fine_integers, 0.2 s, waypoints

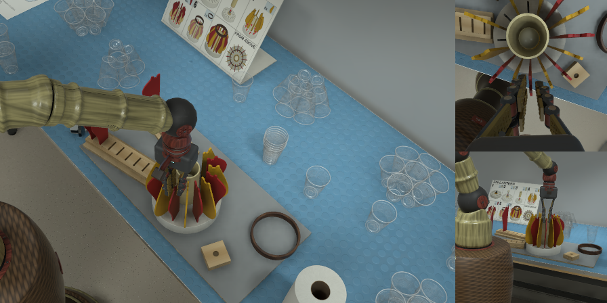R 533 -18 1050, -2 -1 -100, 66 -75 0, 14. Base. Camera 293 -598 2096, 32 49 -81, 90 -44 9
53323,-1814,104966,29393,10986,-357,1431,0,0,0

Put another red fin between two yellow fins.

53375,-1737,104945,29402,10869,-331,1552,75,0,0
